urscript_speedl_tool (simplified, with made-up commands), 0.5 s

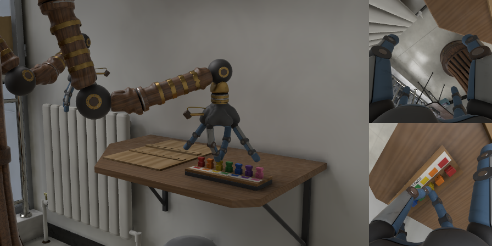R 118 358 1448, 1 100 0, 62 -1 79, 0, tips 0 -10 180, 140 0 163, 1 4 178, -140 0 163. L -457 257 1986, 0 100 0, 88 0 -48, 195, tips 0 110 179, 110 0 179, 0 -110 179, -110 0 179. Camera 432, 0 17 99, 100 0 0

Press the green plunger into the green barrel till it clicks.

right: speedl(in_tool([-0.069, 0.000, -0.033, 0.00, 0.00, 0.00]), a=5)
right: rq_move(254)
right: set_thumb([0.000, 0.000, 0.000])
right: set_index([0.000, 0.000, 0.000])
right: set_middle([0.000, 0.000, 0.000])
right: set_ring([0.000, 0.000, 0.000])
left: speedl(in_tool([0.000, 0.003, 0.000, 0.00, 0.00, 0.00]), a=5)
left: rq_move(0)
left: set_thumb([0.000, 0.000, 0.000])
left: set_index([0.000, 0.000, 0.000])
left: set_middle([0.000, 0.000, 0.000])
left: set_ring([0.000, 0.000, 0.000])
